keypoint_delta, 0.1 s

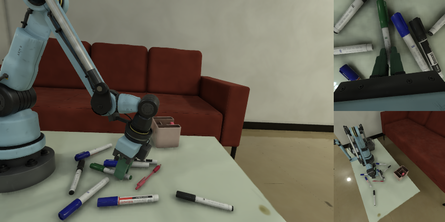R -105 303 437, -33 94 11, 31 0 95, 11. Camera 320, 2 26 97, 100 -7 0

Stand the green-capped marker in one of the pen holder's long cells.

R500491500502500505498500495
